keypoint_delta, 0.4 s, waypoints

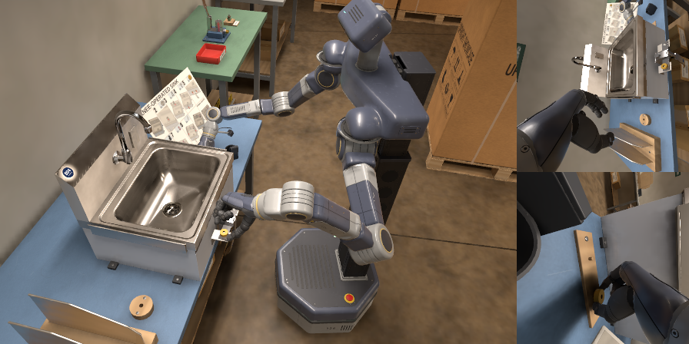R -241 1163 1245, -55 82 -17, 29 0 -96, 12, tips 15 25 124, 16 62 125, 6 43 67, -10 40 59, -21 40 54. L -67 754 591, -53 82 -22, 50 10 -86, 37, tips 15 -21 124, 24 -73 125, 6 -73 125, -10 -41 66, -22 -39 60. Base. Camera 1927, 1 69 72, 100 -2 0

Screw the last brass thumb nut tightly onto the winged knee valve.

R522467495504499489497499513t502517495i502483494m500500497r500501498l500501497 L500500500498499504502500496t500501500i501500500m500500500r500500500l500500500 B500500500
